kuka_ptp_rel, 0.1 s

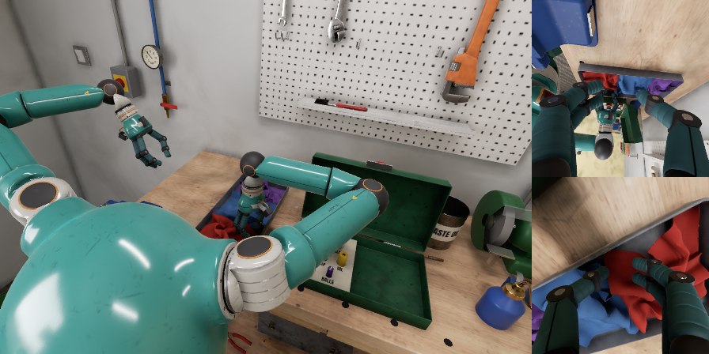R joints 99 61 -66 129 95 -91 -61, 368 -119 46, 0 0 -100, -87 49 0, 30, tips 0 -24 146, 12 23 147, -12 23 147. L joints 127 99 -89 115 -42 71 39, 414 207 207, 1 -57 -82, 100 1 0, 44, tips 0 31 145, 12 -30 147, -12 -30 146. Torso joints 427. Base. Camera -239 -321 665, 81 22 -55, 29 -95 5

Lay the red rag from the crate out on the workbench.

R: PTP_REL {A1 -0.41, A2 -0.12, A3 -0.24, A4 0.02, A5 -0.58, A6 0.21, A7 0.00}
L: GRIP(44.7)
